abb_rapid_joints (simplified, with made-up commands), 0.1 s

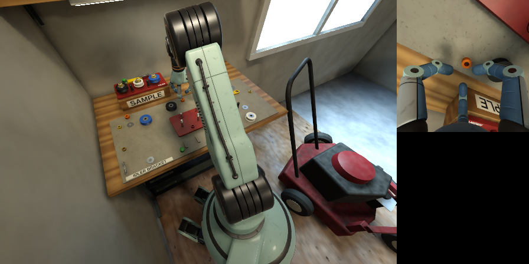R joints 46 32 82 9 59 -104, 381 -403 43, 0 0 -100, 59 81 0, 39, tips 0 -28 132, 23 14 133, -23 14 133. Torso joints 193. Base. Camera 10 144 574, 27 -54 -80, -90 -44 0
MoveAbsJ [45.8,31.9,82.3,8.6,58.8,-103.8], v10, fine, tool0;
g_MoveTo 38.7;
Set_thumb [0.0,-27.7,132.4];
Set_index [23.4,13.8,132.7];
Set_middle [-23.4,13.8,132.7];
Set_torso [193.2];
Set_base [0.0,0.0,0.0];

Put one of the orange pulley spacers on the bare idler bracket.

MoveAbsJ [45.6,31.3,83.4,8.6,58.2,-103.7], v50, fine, tool0;
g_MoveTo 39.2;
Set_thumb [0.0,-28.0,132.2];
Set_index [23.3,14.1,132.6];
Set_middle [-23.3,14.0,132.6];
Set_base [0.1,-0.1,0.0];
